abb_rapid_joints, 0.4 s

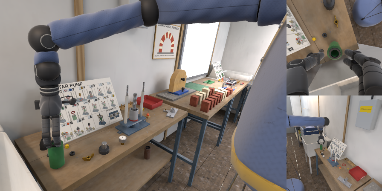R joints 89 0 -110 81 -69 2 19, 738 192 140, 0 0 -100, -89 46 0, 60, tips 0 -42 177, 15 41 178, -15 40 178. Torso joints 808. Base. Camera 149 401 528, 59 -74 -33, -76 -65 9
MoveAbsJ [88.9,-0.3,-110.5,81.0,-69.4,1.9,19.3], vmax, fine, tool0;
g_MoveTo 59.8;
Set_thumb [0.0,-41.9,176.7];
Set_index [15.2,40.5,177.8];
Set_middle [-15.2,40.2,177.9];
Set_torso [808.0];
Set_base [0.0,0.0,0.0];

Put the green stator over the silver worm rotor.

MoveAbsJ [87.5,-0.5,-111.2,80.1,-68.5,1.0,18.7], vmax, fine, tool0;
g_MoveTo 61.6;
Set_thumb [0.0,-43.0,176.7];
Set_index [15.2,42.0,177.7];
Set_middle [-15.2,41.5,177.8];
Set_base [0.0,-0.1,0.0];
